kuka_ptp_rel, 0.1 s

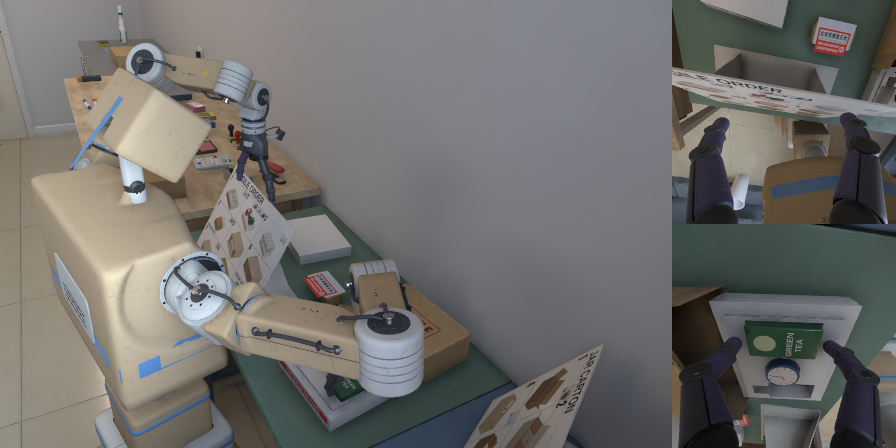R joints 125 71 -125 133 -68 6 -22, 294 -344 884, 7 19 -98, -99 13 -5, 97, tips 0 -58 146, 0 55 147. L joints 149 6 -118 88 -75 57 -105, 364 130 1127, 0 0 -100, 0 -100 0, 126, tips 0 75 146, 0 -74 147. Torso joints 454. Base. Camera -251 -855 1684, 59 64 -50, 76 -65 5

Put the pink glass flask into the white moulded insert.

R: GRIP(100.9)
R: SET_thumb({thumb_x 0.0, thumb_y 1.0, thumb_z 0.0})
R: SET_index({index_x 0.0, index_y -0.9, index_z -1.0})
L: PTP_REL {A1 -0.01, A2 -0.04, A3 -0.02, A4 -0.05, A5 0.00, A6 0.01, A7 -0.02}
